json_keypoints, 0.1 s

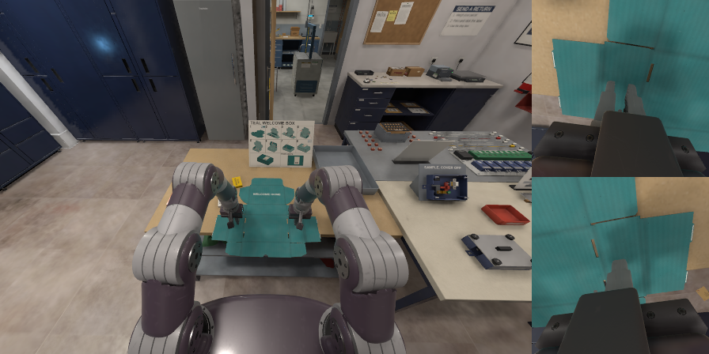R 491 -141 901, 8 2 -100, 0 -100 -2, 0. L 496 155 899, 8 0 -100, -5 -100 0, 18. Base. Camera 28 2 1649, 72 1 -70, 1 -100 0
{"right": {"points": [481.3, -143.9, 1020.3, 491.1, -131.4, 901.0, 491.2, -151.4, 900.6]}, "left": {"points": [486.1, 155.8, 1018.5, 494.7, 136.4, 898.8, 496.5, 174.4, 898.9]}, "base": [0.0, 0.0, 0.000]}

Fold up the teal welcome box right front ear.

{"right": {"points": [448.7, -183.3, 1017.2, 455.2, -151.6, 901.2, 455.4, -171.3, 897.5]}, "left": {"points": [480.6, 131.5, 1022.2, 475.1, 103.1, 901.7, 498.6, 160.7, 903.1]}, "base": [-0.1, -0.1, 0.000]}
